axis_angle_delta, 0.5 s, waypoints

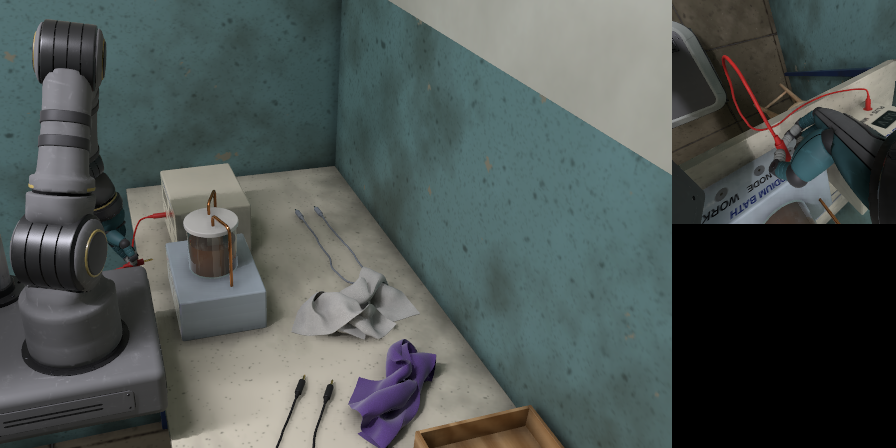R 163 281 81, 47 -57 -67, -2 76 -65, 1, tips 15 29 90, 15 48 91, 5 38 53. Base. Camera 137 -900 836, 29 82 -50, 95 -31 4

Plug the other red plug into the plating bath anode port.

position: 0.2 -1.3 -5.3; rotation: -0.78 0.05 -0.62 3.1; gripper: 0.1; thumb: 0.1 0.8 -0.4; index: 0.2 -0.8 -0.4; middle: 0.0 0.0 0.0
base: 0.0 0.0 0.0
